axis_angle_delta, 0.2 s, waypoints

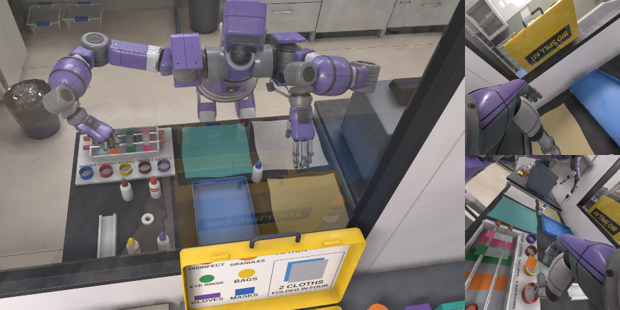R 350 -478 123, 1 2 -100, 41 91 2, 10, tips 18 28 107, 18 63 108, 7 44 67, -10 41 59. L 546 88 262, 0 0 -100, -100 0 0, 96, tips 15 12 123, 21 -106 124, 4 -106 125, -13 -107 122. Base. Camera 1295 -255 1169, -63 14 -76, 16 99 5

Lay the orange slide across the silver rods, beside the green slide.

right position: -2.9 0.2 -0.4; rotation: 0.01 0.07 1.00 7.0; gripper: 0.8; thumb: 0.0 0.1 -0.1; index: 0.0 -0.3 -0.1; middle: 0.0 0.0 0.0; ring: 0.0 0.0 0.0
left position: 0.0 0.0 0.0
